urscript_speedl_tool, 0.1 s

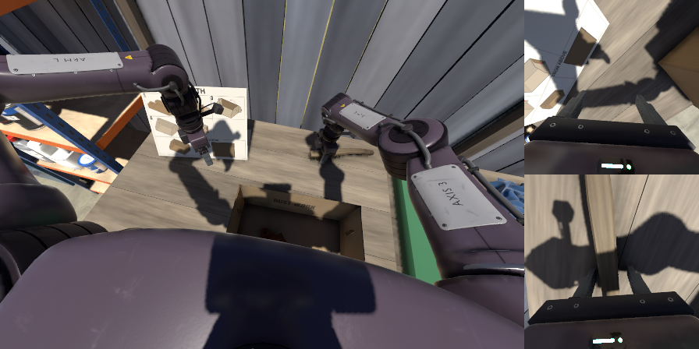R 267 652 471, 0 100 0, 10 0 -100, 56. L -200 489 370, 0 100 0, 45 0 -89, 90. Base. Camera 678, 0 87 49, 100 0 0

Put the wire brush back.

speedl(in_tool([0.000, 0.006, -0.087, 0.00, 0.00, 0.00]), a=5) # right
rq_move(126) # right
speedl(in_tool([0.000, 0.000, 0.000, 0.00, 0.00, 0.00]), a=5) # left
rq_move(46) # left
set_base([0.000, 0.000, 0.00])
